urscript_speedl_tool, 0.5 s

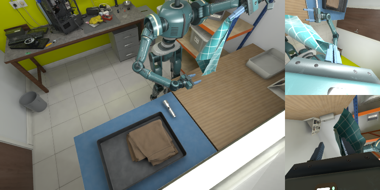R 379 804 661, 90 14 42, -43 -1 90, 57. L 471 404 755, -74 64 -21, -62 -77 -17, 2. Base. Camera 1021, -4 84 54, 100 4 0

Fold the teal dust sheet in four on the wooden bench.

speedl(in_tool([-0.004, -0.005, 0.027, -0.04, -0.04, 0.00]), a=5) # right
rq_move(131) # right
speedl(in_tool([0.000, 0.000, 0.000, 0.00, 0.00, 0.00]), a=5) # left
rq_move(254) # left
set_base([0.000, 0.000, 0.000])
